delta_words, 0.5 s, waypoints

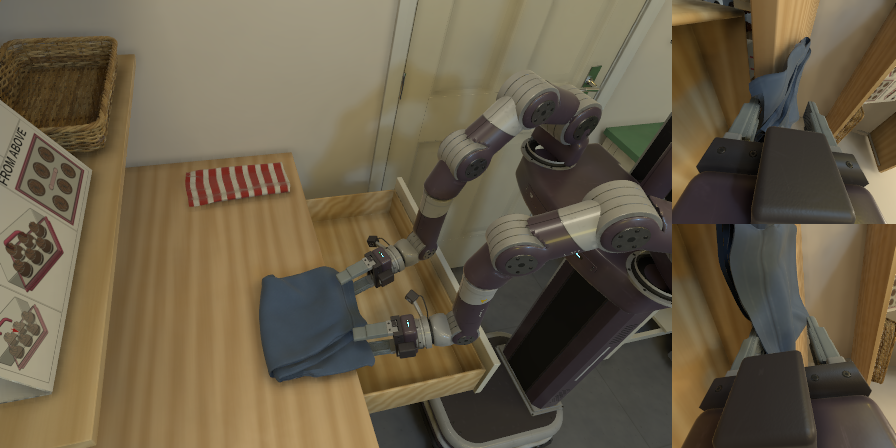R 84 884 649, -86 22 -46, -19 -98 -10, 62. L 119 892 503, -97 23 -8, -23 -97 -1, 62. Base. Camera 1755, 5 72 69, 100 -7 0

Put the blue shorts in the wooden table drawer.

R left 1 up 3 tipaway 1 tipright 1 close 11 L up 7 near 1 tipright 1 close 10 B500500500
